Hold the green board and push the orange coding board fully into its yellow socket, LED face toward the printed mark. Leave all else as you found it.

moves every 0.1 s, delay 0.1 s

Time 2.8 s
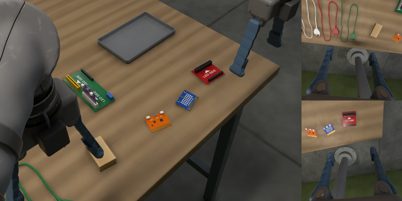C548 R561628398500600500572500569124e643577396 L468620318500600500572500570124e469570236

hold
L504503506500501500500
L511507516500502500500
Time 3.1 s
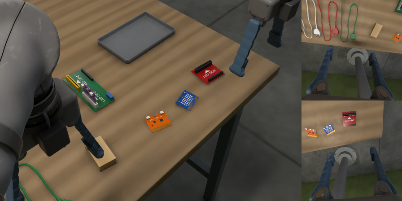C548 R561628398500600500572500569124e643577396 L468620318500600500572500570124e469570236

L520514529500504500500
L528519540500505500460
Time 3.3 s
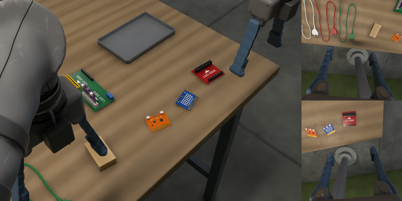C548 R561628398500600500572500569124e643577396 L470621321500600500573500569124e469570237

L534522547500506500460
L537524551500506500460e519518550
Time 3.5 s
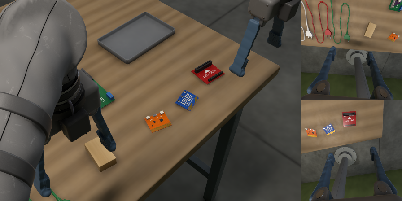C548 R561628398500600500572500569124e643577396 L475624327500600500575500566095e471572243

L538525553501506500480e523520551
L538525553501507500500e527520551
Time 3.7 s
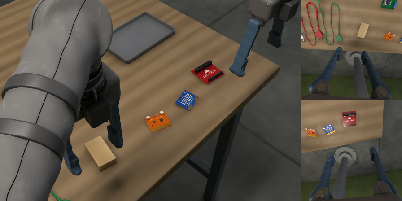C548 R561628398500600500572500569124e643577396 L481628336501600499577500564065e473574252

L538525553501507501500e530518551
L538525553501507501500
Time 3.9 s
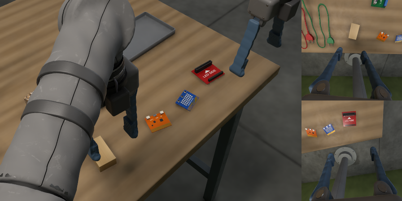C548 R561628398500600500572500569124e643577396 L487633345501600499580500561064e478578261

L539525553501507501500
L539525553501507500500
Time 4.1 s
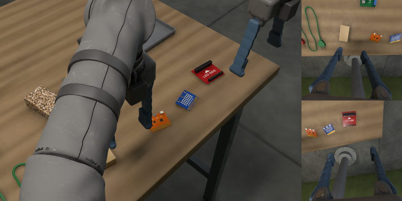C548 R561628398500600500572500569124e643577396 L494637354500600499582500557064e483580270

L537526552501507500500
L534527549501507500500
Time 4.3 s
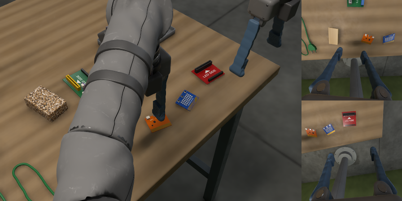C548 R561628398500600500572500569124e643577396 L500641363501600499584500554064e490582279

L527530538501507501500
L518532524502507501500
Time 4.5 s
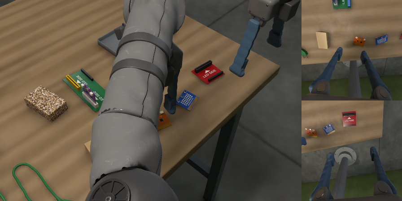C548 R561628398500600500572500569124e643577396 L506646371501600499586500550064e498583287

L508531512502506501500
L502526505
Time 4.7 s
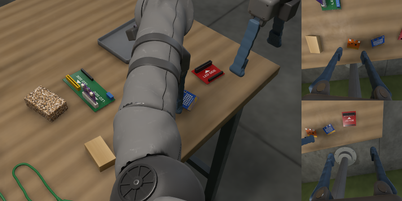C548 R561628398500600500572500569124e643577396 L509651375500600499588500547064e505585292

L500518502501503500500
hold
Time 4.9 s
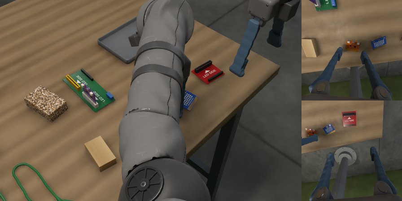C548 R561628398500600500572500569124e643577396 L509655375500600500589500545064e506587292

hold
hold
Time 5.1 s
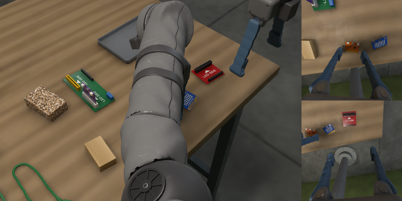C548 R561628398500600500572500569124e643577396 L509657376500600500590500544064e507588292

hold
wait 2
L500507500
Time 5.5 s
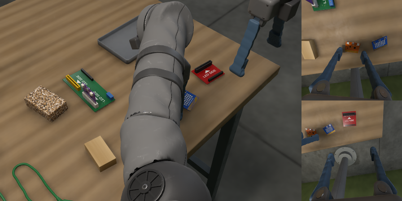C548 R561628398500600500572500569124e643577396 L509657376500600500590500544064e507589292

L500513500
L500515500
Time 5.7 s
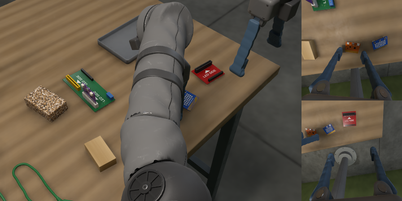C548 R561628398500600500572500569124e643577396 L509658376500600500590500544064e507589292

L500511500
hold
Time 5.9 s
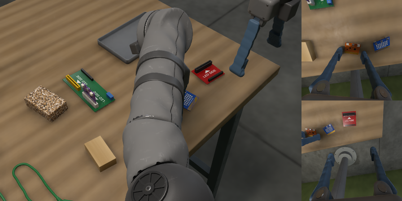C548 R561628398500600500572500569124e643577396 L509660376500600500590500544064e508590292

hold
L500501500
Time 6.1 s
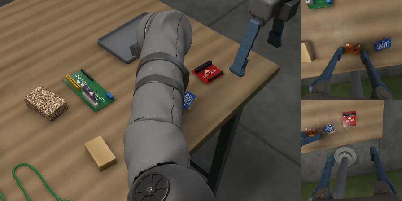C548 R561628398500600500572500569124e643577396 L509661376500600500590500544065e508590292

L500501500500500500473
hold
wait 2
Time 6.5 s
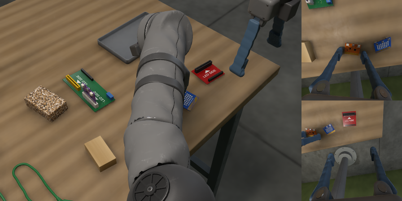C548 R561628398500600500572500569124e643577396 L509661376500600500590500544065e508590292

hold
hold
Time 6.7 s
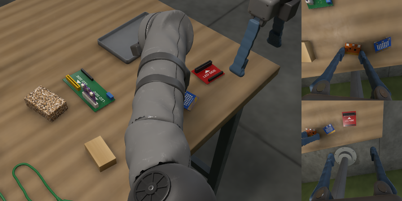C548 R561628398500600500572500569124e643577396 L509661376500600500590500544049e509590293

hold
hold
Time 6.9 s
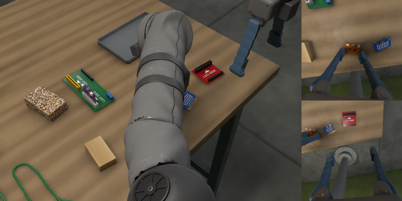C548 R561628398500600500572500569124e643577396 L509661376500600500590500544048e508590292

R500500500500477500460 L499488500503501500500
R500500500500454500460 L499475501506504500500
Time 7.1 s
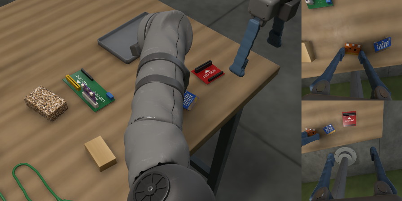C548 R561628398500600500572500570124e643577396 L509661376500600500590500544048e508590292

R500500500500437500460e496518496 L499465502511508500500
R500500500500432500500e495520495 L499465503514511499500
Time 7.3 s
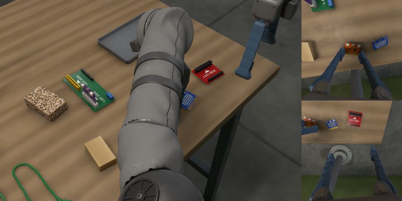C548 R561628398500600500548500588124e643578396 L509657376500600504591498541048e506590290

R500501500500431500500e494521494 L498472503517513499500
R498500500500433500460e493519494 L497480504518514498500
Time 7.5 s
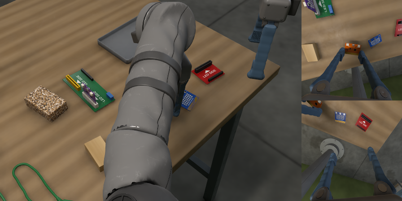C548 R561628398499600500510500599095e642582395 L509651376500599513594495535048e501590286

R491497499499450502479e489515494 L497486504519514499500
R482494498497469504500 L497488504519515499500
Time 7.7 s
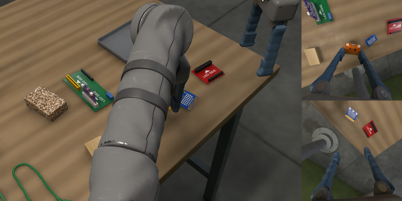C548 R561628398499600499472501596084e641585394 L508647377503597523596491526048e496592281

R470489497495482507500 L497488504520515499500
R461486495492486509500 L498488504520515499500
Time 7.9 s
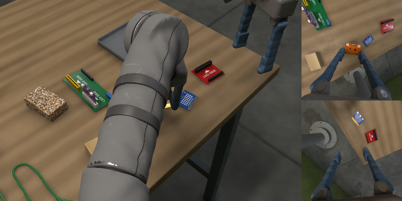C548 R557627397497600497456502590067e639587393 L508646378506594533598488517048e493594275

R455484495491486511500 L498488505520514498500
R452483494490486511500 L498488504520514499500
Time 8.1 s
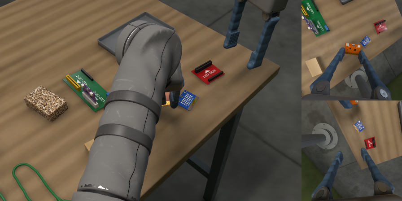C548 R550624397492599491449503586064e635588392 L507644378510590543599486507048e491598270

R451482494490486512500e459505488 L497488504520514499500
R450482494490485512500e456503487 L497488503520515499500
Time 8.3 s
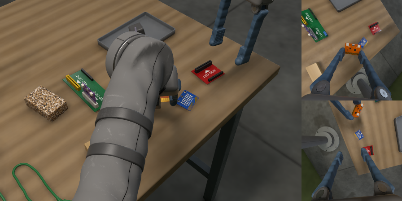C548 R542621396487598484442505581064e629589391 L507642379514584552599485497048e489601265

R451482494490485512500e455501485 L497488504520515499500
R451482495491485512500 L497488504520515499500
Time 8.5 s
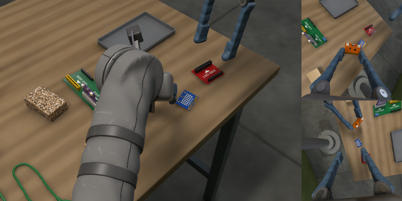C548 R534618395482596477434506575064e621589389 L507639380520578560598486486048e489604260

R451481495491486512500 L497487503520514499500
R452483494491486512500 L498487503520514499500
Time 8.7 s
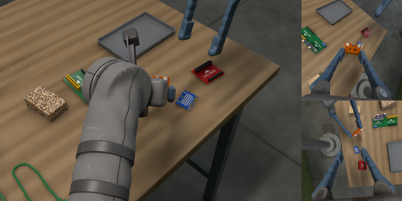C548 R526615394478593469427506568064e613588386 L506638380526570566596487476048e489607256

R457490491491487511500 L498487503519514499500
R463500488492489510500 L498488503519514499500
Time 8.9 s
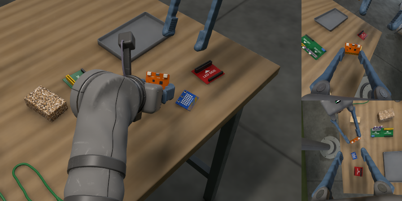C548 R518612393475589462421504562064e605586383 L506635381532562571594490467048e489610253

R473511486495492507500 L498489502518513499500
R482517487497494505500 L499490502516512499500
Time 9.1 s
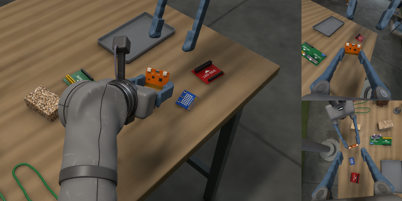C548 R512612391473586456417503556064e598584380 L506633381538554575591493459048e490612251

R490518489498497503500 L499492501513509500500
R494515491499498503500 L499494501510507500500
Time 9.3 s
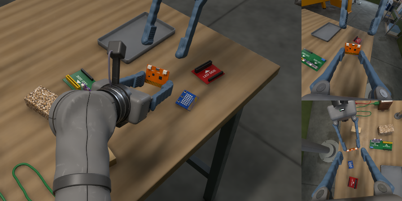C548 R509615388473584453415502553064e595585378 L505632382544547577588497452048e492614251

R497510494 L500496501
hold
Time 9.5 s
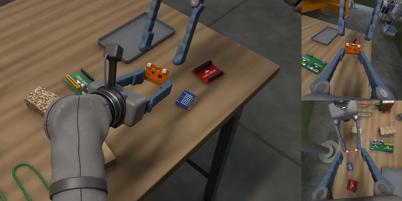C548 R508618387472583452415501552064e595587377 L505631382546543577586500449048e493615251

R500502499500500500500
hold
